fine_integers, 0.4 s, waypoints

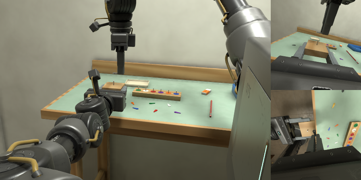R 451 -434 988, -2 -1 -100, 23 -97 1, 5. L 464 -405 931, 10 -99 0, -99 -10 0, 59. Camera 204 319 1193, 24 -92 -32, -96 -26 3
45055,-43438,98763,31079,3652,-268,452,46442,-40497,93074,12844,-11582,12837,5912

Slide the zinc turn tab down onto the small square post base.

44357,-40645,97824,31354,1689,-300,544,46460,-40514,93059,12844,-11579,12842,4700
